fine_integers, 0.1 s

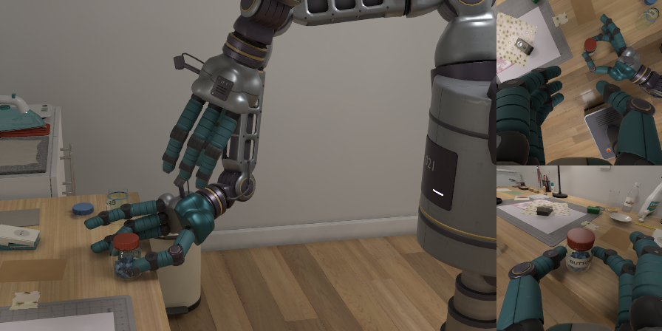R 880 -57 44, 82 52 -24, 55 -83 9, 57, tips 0 -44 232, 37 125 232, 0 41 234, -37 125 232. L 748 52 302, 37 -10 -92, -42 -90 -7, 80, tips 0 55 232, 37 -53 235, 0 -53 235, -37 -53 235. Camera 968 1413 796, -22 -91 -34, -97 23 2
87986,-5697,4440,-21532,-7302,-17295,5662,0,-4385,23156,3685,12461,23240,0,4107,23399,-3685,12458,23243,74754,5199,30200,29907,-6844,6147,8047,0,5529,23209,3685,-5278,23469,0,-5348,23472,-3685,-5277,23461

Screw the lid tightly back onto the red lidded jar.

87954,-5787,4443,-21532,-7306,-17296,4167,0,-1606,22271,3685,12510,23166,0,117,22042,-3685,12508,23169,74717,5021,30230,29905,-6844,6149,8065,0,5569,23224,3685,-5246,23489,0,-5309,23466,-3685,-5221,23481
